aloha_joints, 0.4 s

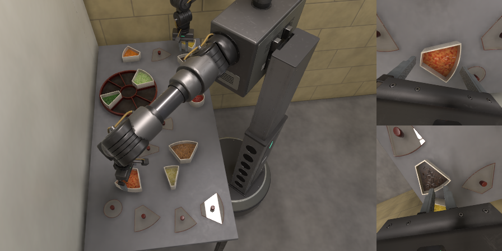R joints 78 14 -105 89 -72 -11 40, 493 -107 104, 0 0 -100, 82 58 0, 22. L joints 45 94 -101 106 -35 -10 123, 200 609 65, 0 0 -100, -46 89 0, 110. Torso joints 915. Base. Camera -325 845 1257, 35 -42 -84, -77 -63 0
[0.785, 1.637, -1.755, 1.841, -0.611, -0.177, 2.154, 1.00, 1.359, 0.240, -1.825, 1.554, -1.261, -0.200, 0.695, 0.20, 0.915, 0.000, 0.000, 0.000]

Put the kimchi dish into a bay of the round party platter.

[0.745, 1.576, -1.788, 1.778, -0.536, -0.177, 2.149, 1.00, 1.359, 0.241, -1.825, 1.556, -1.261, -0.200, 0.695, 0.20, 0.915, 0.000, 0.000, 0.000]
